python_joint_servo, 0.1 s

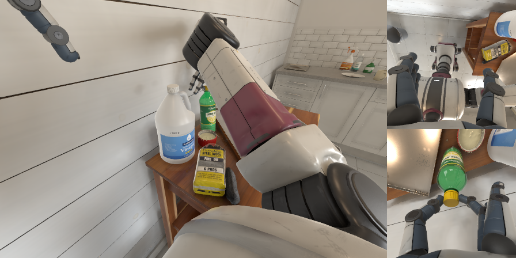R joints 126 23 -77 44 -121 88 41, 530 -687 234, 14 -4 -99, 28 96 1, 25, tips 0 -23 144, 23 85 143, 0 20 146, -23 79 145. L joints 159 -2 72 66 -26 -102 154, 383 -67 444, 0 0 -100, 0 -100 0, 126, tips 0 76 145, 23 -74 147, 0 -74 147, -23 -74 147. Torso joints 201. Camera 133 -70 464, 52 -66 -54, -79 -61 0
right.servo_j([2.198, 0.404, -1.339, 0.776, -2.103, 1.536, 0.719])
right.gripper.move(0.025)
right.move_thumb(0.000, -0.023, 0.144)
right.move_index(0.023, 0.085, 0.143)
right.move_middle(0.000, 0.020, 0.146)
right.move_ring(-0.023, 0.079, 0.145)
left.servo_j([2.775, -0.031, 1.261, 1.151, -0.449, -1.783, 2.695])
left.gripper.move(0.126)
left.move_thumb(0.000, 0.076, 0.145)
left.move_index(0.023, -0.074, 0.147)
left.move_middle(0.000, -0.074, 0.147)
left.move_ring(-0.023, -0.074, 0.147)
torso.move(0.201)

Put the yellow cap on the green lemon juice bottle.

right.servo_j([2.196, 0.405, -1.338, 0.775, -2.103, 1.534, 0.719])
right.gripper.move(0.010)
right.move_thumb(0.000, -0.016, 0.142)
right.move_index(0.023, 0.087, 0.142)
right.move_middle(0.000, 0.010, 0.143)
left.servo_j([2.774, -0.033, 1.261, 1.149, -0.449, -1.784, 2.695])
